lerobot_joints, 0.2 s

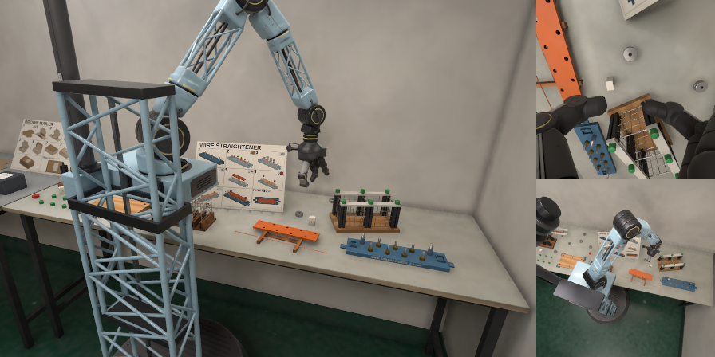R joints 33 31 -5 121 2 28 -34, 495 -347 164, 0 -4 -100, 100 -8 0, 47, tips 0 -36 158, 30 125 157, 0 34 160, -30 123 159. Torso joints 575. Base. Camera -694 -687 653, 85 38 -36, 41 -91 2
{"j1.pos": 33.0, "j2.pos": 30.6, "j3.pos": -5.5, "j4.pos": 120.7, "j5.pos": 1.6, "j6.pos": 27.5, "j7.pos": -34.4, "grip.pos": 31, "thumb_x.pos": 0.0, "thumb_y.pos": -36.5, "thumb_z.pos": 158.3, "index_x.pos": 30.3, "index_y.pos": 124.9, "index_z.pos": 156.7, "middle_x.pos": 0.0, "middle_y.pos": 34.2, "middle_z.pos": 160.5, "ring_x.pos": -30.3, "ring_y.pos": 122.7, "ring_z.pos": 158.9, "t1.pos": 575.1, "forward.pos": 0.0, "left.pos": 0.0, "turn_left.pos": 0.0}

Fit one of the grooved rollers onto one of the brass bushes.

{"j1.pos": 33.8, "j2.pos": 34.8, "j3.pos": -2.3, "j4.pos": 121.8, "j5.pos": 1.8, "j6.pos": 22.3, "j7.pos": -37.2, "grip.pos": 31, "thumb_x.pos": 0.0, "thumb_y.pos": -36.6, "thumb_z.pos": 158.2, "index_x.pos": 30.3, "index_y.pos": 125.0, "index_z.pos": 156.6, "middle_x.pos": 0.0, "middle_y.pos": 34.3, "middle_z.pos": 160.4, "ring_x.pos": -30.3, "ring_y.pos": 125.2, "ring_z.pos": 156.4, "t1.pos": 575.0, "forward.pos": 0.0, "left.pos": 0.0, "turn_left.pos": 0.0}
